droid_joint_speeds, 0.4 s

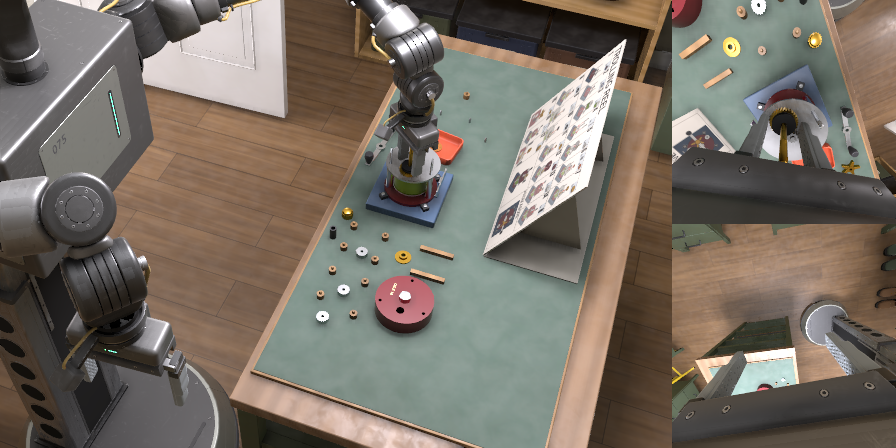R joints 158 38 -141 107 -77 46 -135, 440 -371 458, 0 0 -100, -99 -10 0, 110. L joints 105 46 -125 87 -66 11 0, 552 430 140, 1 0 -100, -77 64 0, 42. Torso joints 848. Base. Camera 868 -813 1418, -23 61 -76, 93 37 2

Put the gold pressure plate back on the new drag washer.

[0.00, 0.00, 0.00, 0.00, 0.00, 0.00, 0.00, 0.00, 0.09, 0.01, 0.02, 0.03, -0.08, 0.04, 0.00, 0.62, 0.000, 0.000, 0.000, 0.000]
